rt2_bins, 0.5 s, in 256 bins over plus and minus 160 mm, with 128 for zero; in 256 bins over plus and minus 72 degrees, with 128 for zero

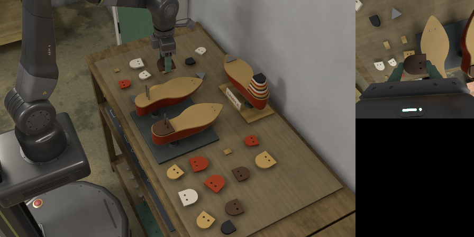R 526 29 1032, 1 0 -100, -18 -98 0, 60. Base. Camera 106 -909 1919, 29 59 -76, 90 -44 0

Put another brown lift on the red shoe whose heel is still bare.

0 86 102 149 128 128 208 139 128 128 128
